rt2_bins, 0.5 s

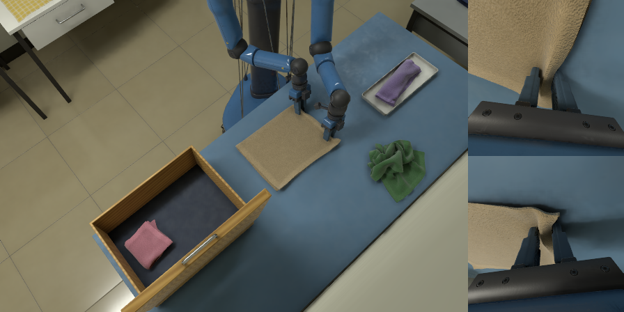R 405 110 840, 40 3 -92, -56 80 -21, 24. L 554 214 838, 22 -11 -97, -56 80 -22, 24. Base. Camera 1372 -167 2425, -44 -3 -90, 8 99 -7

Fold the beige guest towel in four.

0 131 125 128 121 122 128 235 131 124 129 122 123 128 235 128 128 128
